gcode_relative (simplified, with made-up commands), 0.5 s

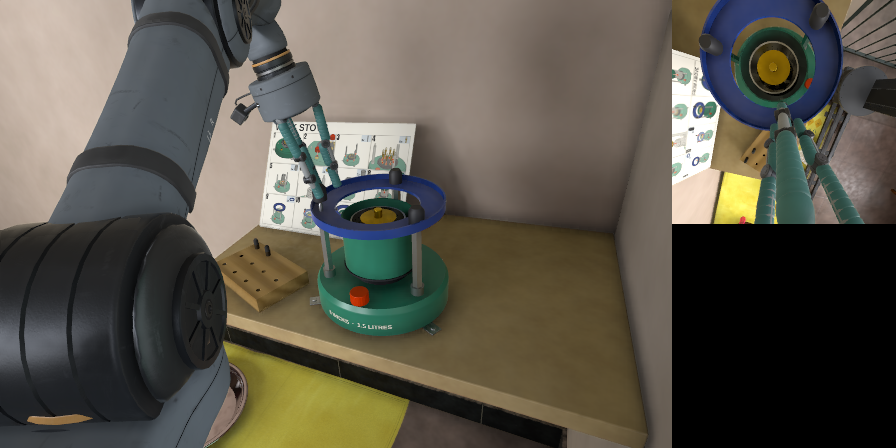R 686 204 256, 13 -21 -97, -51 -86 12, 30. Base. Camera 117 -145 523, 77 45 -46, 45 -89 -11

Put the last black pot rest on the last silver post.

G91 G1 X-0.4 Y0.7 Z-17.7 A0.0 B0.0 C0.0 S21.9
